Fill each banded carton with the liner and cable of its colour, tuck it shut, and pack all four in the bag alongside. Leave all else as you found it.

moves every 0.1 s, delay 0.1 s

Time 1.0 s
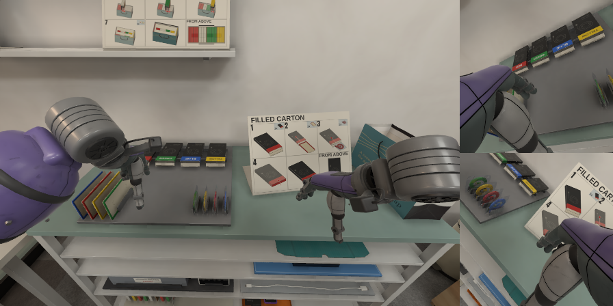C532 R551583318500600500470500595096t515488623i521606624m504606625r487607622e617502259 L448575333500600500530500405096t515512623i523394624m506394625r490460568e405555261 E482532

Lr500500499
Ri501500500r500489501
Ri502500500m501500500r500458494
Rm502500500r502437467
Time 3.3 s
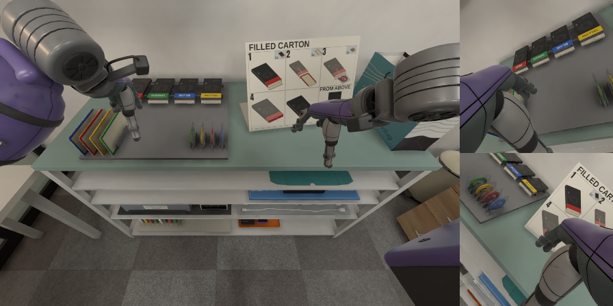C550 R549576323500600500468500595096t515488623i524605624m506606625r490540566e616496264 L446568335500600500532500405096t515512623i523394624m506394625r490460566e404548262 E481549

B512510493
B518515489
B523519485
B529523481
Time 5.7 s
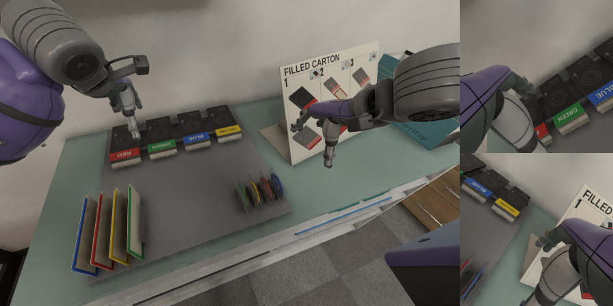C550 R549576322500600500468500595096t515488623i524605624m506606625r490540566e617496264 L446568335500600500532500405096t515512623i523394624m506394625r490460566e405548262 E481549

hold
hold
hold
hold
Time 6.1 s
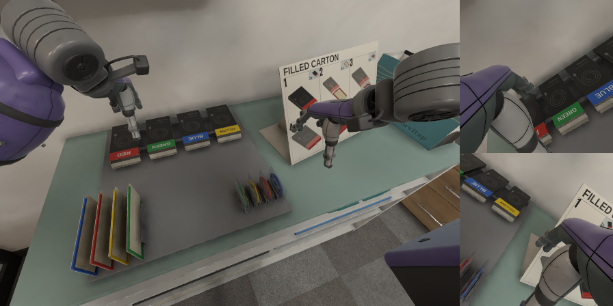C550 R549576323500600500468500595096t515488623i524605624m506606625r490540566e616496264 L446568335500600500532500405096t515512623i523394624m506394625r490460566e404548262 E481549

R500500500i500498501 Li500501501
R496502501501499502500t500506501i500491501m500494500 L500503501500502500500t500497501i500503501m500501500
R492505503502498504500t500511501i500486501m500488500 L500507502501504501500t500493502i500505502m500504501r500500498
R485510506503497506500t500512501i500488500m500488500 L500512503501508502500t500498500i501500500m500501500r500500499
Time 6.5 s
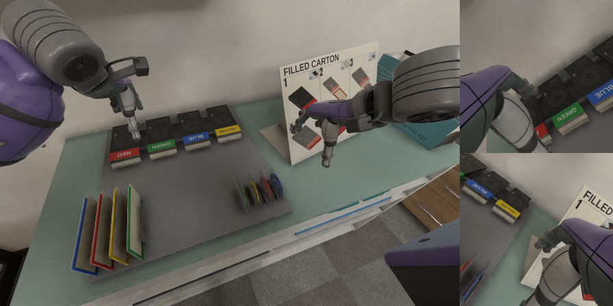C550 R548577323498600501467499594094t515492624i524598626m506602625r490540566e617497265 L446569335500600500530500405096t515511624i523398626m506394625r490460566e404548262 E481549

R479513509504496509500t500513500i500490500m500488500 L501516504502511503500t500501500i501497499r500500501
R473517511505495512500t500512500i500489500m500488500 L501522505502514503500m500499499r500500501
R469520512506493514500t500513500i500489500m500488500 L500525505503516504500
R466522513507493515500t500512500i500489500m500488500 L500526506503517504500
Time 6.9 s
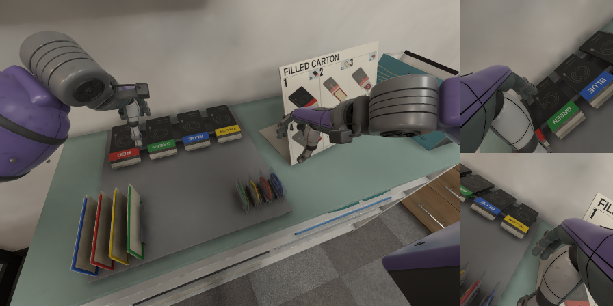C550 R538583327483598506462488592061t515508624i524583626m506586625r490540566e620512269 L446577337496600503513504401096t515510624i524396625m506395625r490460566e403552259 E481549

R466521514507493515500t500511500i500488500m500488500 L501527506503517504500
R467520514507493514500t500510500i500487500m500488500 L500527507503517503500
R467518513507492513500t500509500i500487500m500488500 L499527507503518503500
R470511510507490510500t500510500i500493500m500489500 L500527506503517504500
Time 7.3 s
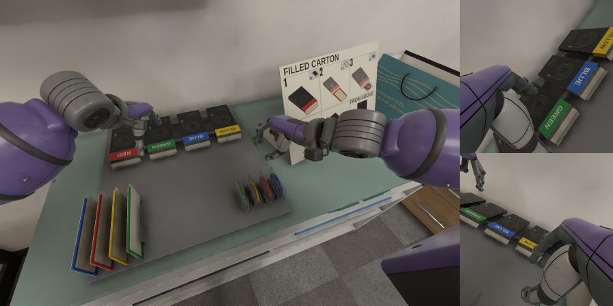C550 R523591333462592512456470585032t515522624i524567626m506570626r490540566e619543271 L446588340491599509487508401096t515510624i524396625m506395625r490460566e401556255 E481549

R474504507507489507500t500509500i500496500m500494500 L500526506503517504500
R478495504507487503500t500504500m500497500 L500523506503517504500e498501496
R482488502507486499500t500500499 L499518506502517503500
R485483501507485497500t500504499i500497499m500497499r500501499 L499512507501518503500
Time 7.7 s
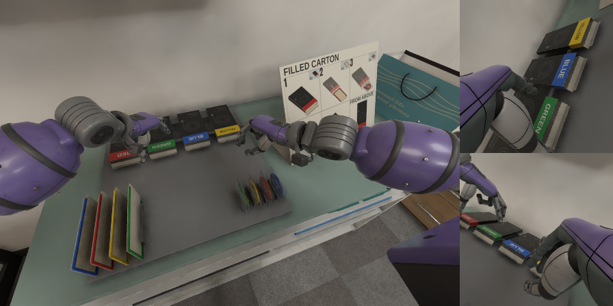C550 R512592336453587514445459573017t515530624i524562626m506562626r490540566e613555274 L446598343488598516462510408096t515510624i524396625m506395625r490460566e400559252 E481549

R486481499507484496500t500502500i500500499m500499500 L499508508500518503500
R487480499507485496500 L500502508500518502500
R486480499507485495500 L499498507500518502500
R486481499507485495500 L498496508499517502500
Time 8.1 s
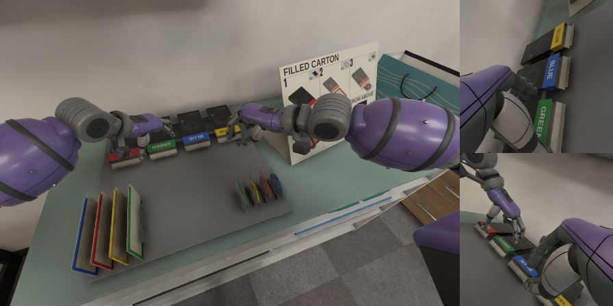C550 R506584336455589513428456554014t515532624i524561625m506561625r490541565e611551281 L446601347489598519439508422096t515510624i524396625m506395625r490460566e401557254 E481549

R486481498507484496500 L498496508499518503500
R488483499506486497500 L499496508499518503500
R489485499505488497500 L498496508499518503500
R492490499504492497500 L499496508499518502500
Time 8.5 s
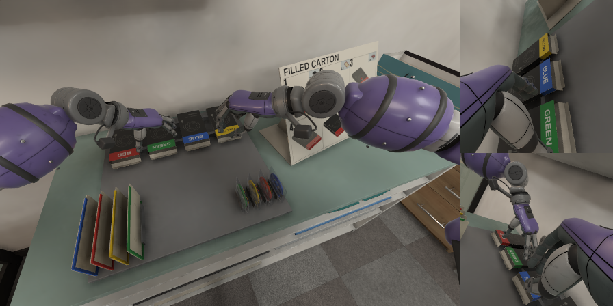C550 R500576335458590512416457533014t515532624i524561625m506561626r490541565e607550288 L445599350490597520420504440096t515510624i524396625m506395625r490460566e403554258 E481549

R495493499502495498500 L498497508499518502500
L499497507500516502500
R499499501501499500500 L499496506500513502500
L500498504499509502500
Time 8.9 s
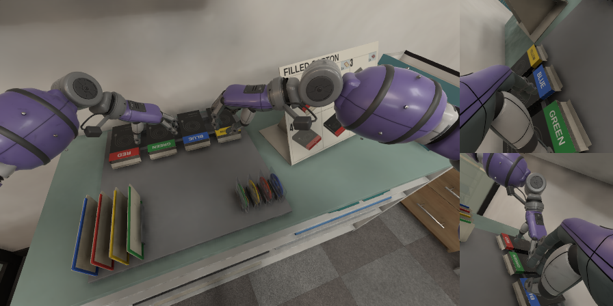C550 R498574335460591512413458526014t515532624i524561625m506561626r490541565e604550290 L445598353493597522408502461096t515510624i524396625m506395625r490460566e408552264 E481549

R500500500 L500499503499506501500
L499500501500503501500
hold
L500500500
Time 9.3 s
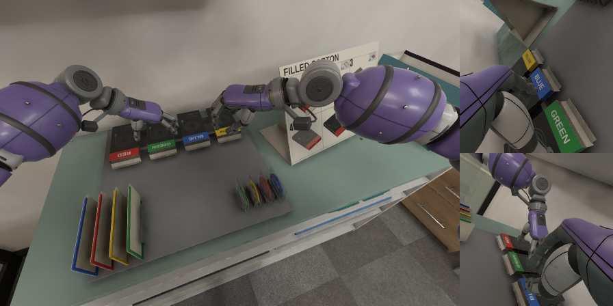C550 R498574335460591512413458525014t515532624i524561625m506561626r490541565e604550290 L445598354493597521405500468096t515510624i524396625m506395625r490460566e412551267 E481549

hold
L500501500
L500505500
L500511500
L501519501
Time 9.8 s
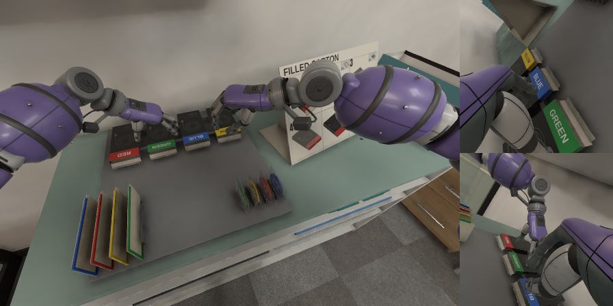C550 R498574335460591512413458525014t515532624i524561625m506561626r490541565e604550290 L445599354493597521405500468096t515510624i524396625m506395625r490460566e412551267 E481549

L501524501
L501523500
L500518500
L500513500
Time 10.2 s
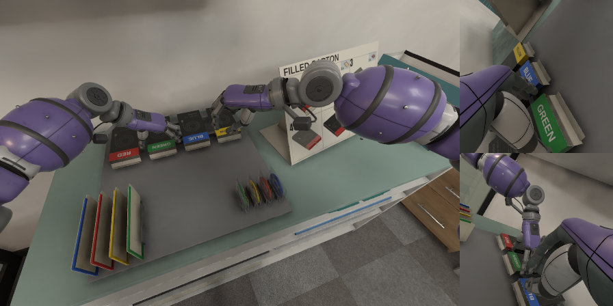C550 R498574335460591512413458526014t515532624i524561625m506561626r490541565e604551290 L445608354493597521405500468096t515510624i524396625m506395625r490460566e414555267 E481549

L500508501e501500501
hold
hold
L500500499
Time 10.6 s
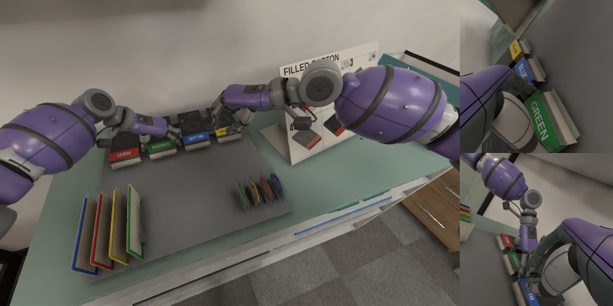C550 R498573335460591512413458525014t515532624i524561625m506561626r490541565e604550290 L445611355493597521405500468096t515510624i524396625m506395625r490460566e415556268 E481549

Lt500495501i500504501m500504501
Lt500489501i500510501m500510501
Lt500488500i500513500m500513500
Lt500498500i500506500
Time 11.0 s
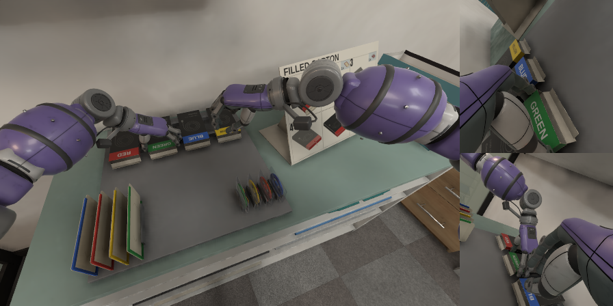C550 R498573335460591513413458525014t515532624i524561625m506561626r490541565e604550290 L445611354493597522405500468086t515503625i524403626m506402626r490460566e415556268 E481549

Lt500497501i499498500m500497500
Lt500491502i499499501m500497500r500500497
hold
Lt500491501i500506501m500504500r500500497
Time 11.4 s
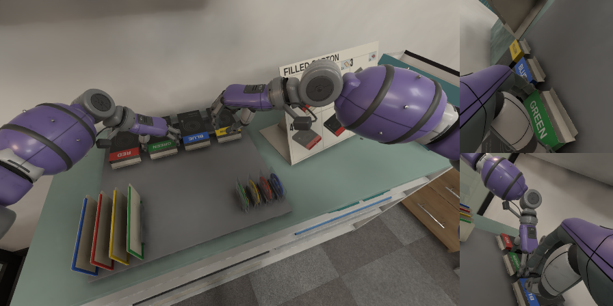C550 R498573335460591512413458525014t515532624i524561625m506561626r490541565e604550290 L445611354493597522405500468085t515501625i524401625m506401625r490460564e415556268 E481549

Lt500494500i500508501m500506500r500500497
hold
Lt500493501i500505501m500504501r500500497
R499500500 Lt500492501m500502500r500499497
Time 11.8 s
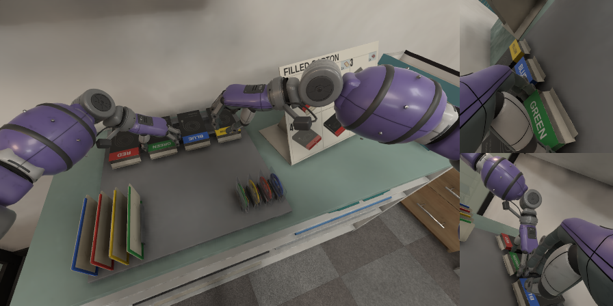C550 R498574335460591512413458525014t515532624i524561625m506561626r490541565e604550290 L445611354493597521405500468084t515502624i524403626m506403625r490460561e415556268 E481549

R495501498499498500500 L500496500
R488502495497496501500 L500492500t501492501m500502500r500499497
R479503490495492501500 L499485500
R470505486494489501500 L496480499500499499500
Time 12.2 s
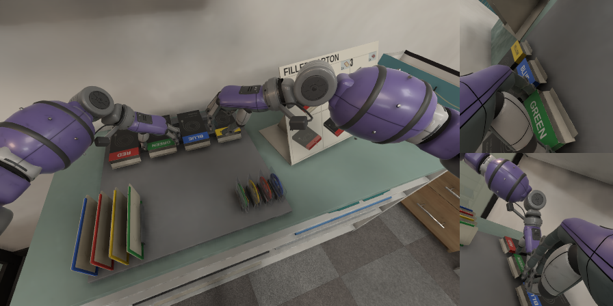C550 R495574333458591508412458523014t515532624i524561625m506561626r490541565e602552292 L445609354493597521405500468084t515502625i524403626m506403625r490458557e414555268 E481549

R462506483493486501500e467515520 L488475496500498497500m500503500r500499499
R456507481492484501500e460515522 L479474492499497496500
R454507479492484501500 L469476489499496495500
R454508478492484500500 L461478486499495493500
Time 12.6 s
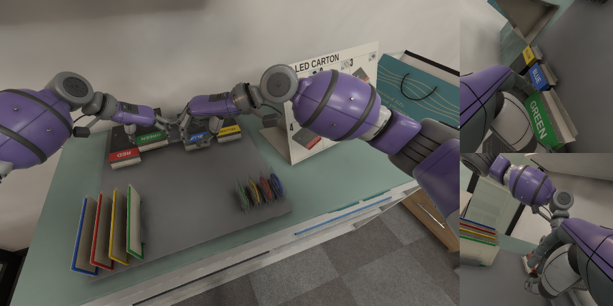C550 R478577325457590489410458508014t515532624i524561625m506561626r490541565e589558300 L439598352496598521406503465084t515502625i524403626m506403625r490457556e409552265 E481549

R455510476494486497500 L455480483500494492500
R455512474496487494500 L452481482499494491500
R456514471499490490500 L451482482499494491500e482492481
R458515469502491487500 L451481482499494491500e484490482
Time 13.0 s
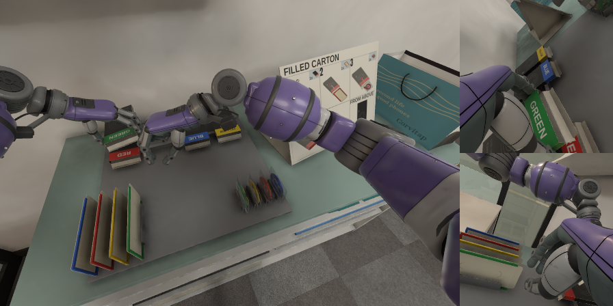C550 R459581314467591473407464493014t515532624i524561625m506561626r490541565e568563307 L420589345506598520411514457084t516502625i524403626m506403625r490457556e400550256 E481549

R463514472503493487500 L451481481499494491500e487491485
R468513475503494488500 L451481481499493491500e489491488
R477510482503497491500 L451481482499493492500e492489493
R486506488503498494500 L452481482499494492500e496486499
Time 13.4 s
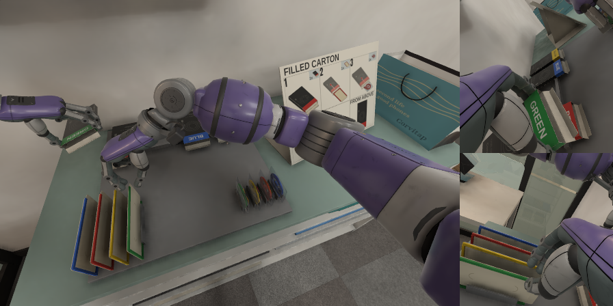C550 R445588302487596474403482482014t515532624i524561625m506561626r490541565e548560311 L399581337517596520418525449084t516502625i524403626m506403625r490457556e394546250 E481549

R494503494 L458483484499495493500
L466486488499495494500
L475490491499496496500
R500500501500500500500 L484494494500498497500
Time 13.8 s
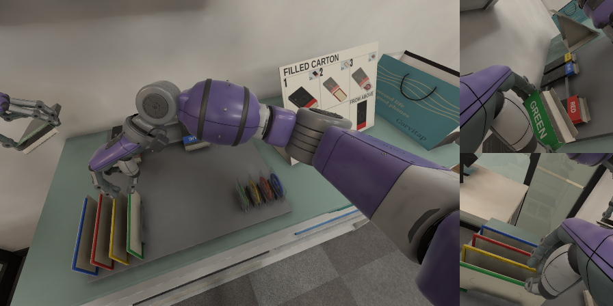C550 R442589300491597476403486480014t515532624i524561625m506561626r490541565e542559311 L383575331526594521426533442084t516502625i524403626m506403625r490457556e393540251 E481549

L492497497
hold
L500500500499500501500
hold
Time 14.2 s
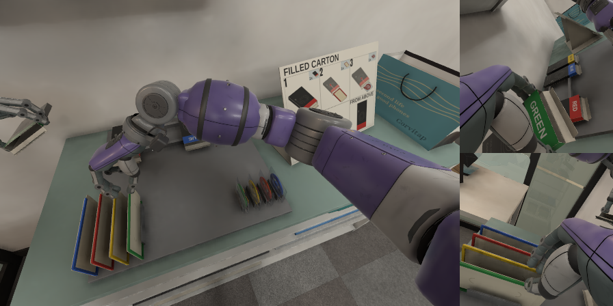C550 R442589300491597476403486480014t515532624i524561625m506561626r490541565e542559311 L380573330527594522427535442084t516502625i524403626m506403625r490457556e395537254 E481549

hold
R501504500
R501508500
R501513499
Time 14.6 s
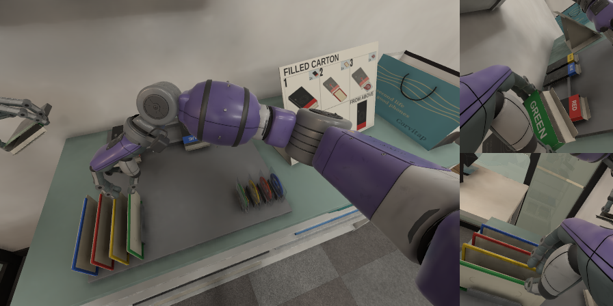C550 R442591300491597476403486480014t515532624i524561625m506561626r490541565e542560311 L380573330527594521427534441084t516502625i524403626m506403625r490457556e394537254 E481549

R501516499
R501516500
R501514500
R501510500
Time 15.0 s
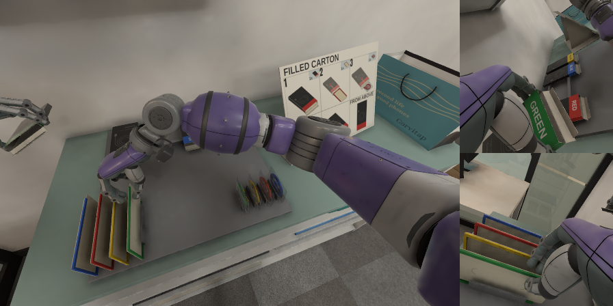C550 R443596300491597476403486480014t515532624i524561625m506561626r490541565e543562309 L380573330527594521427534441084t516502625i524403626m506403625r490457556e394537254 E481549

R500507500
R500504500
hold
R500500500
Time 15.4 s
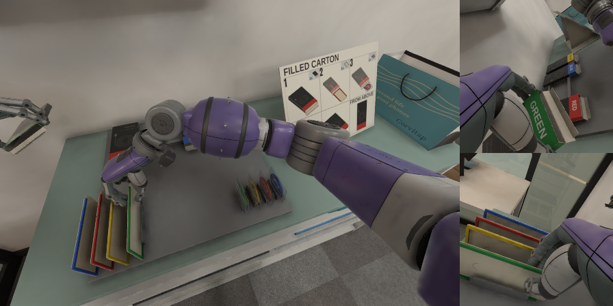C550 R443599300491597476403486480014t515532624i524561625m506561626r490541565e543564309 L380573330527594521427534441084t516502625i524403626m506403625r490457556e395537254 E481549

Rt500502500i500499501m500497500
Rt500504500i500497501m500495500
Rt500504500i500495500m500494500
Rt500504500i500493499m500494499
Rt500504500i500494500m500494500
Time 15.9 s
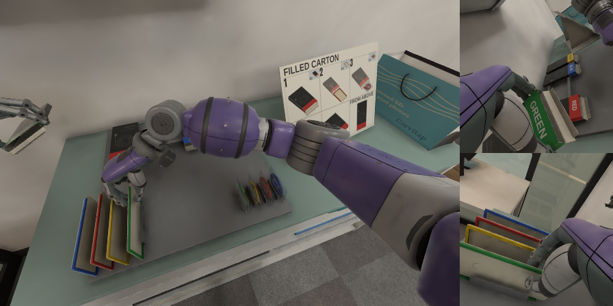C550 R443599300491597476403486480007t515535624i524559626m506556626r490541565e543564309 L380573330527594521427534441084t516502625i524403626m506403625r490457556e394537254 E481549

Rt500504500i500495500
Rt500501500i500498500m500500499
Rt501508497i499497498m500496497
Rt502516494i498495497m499492495r500500497
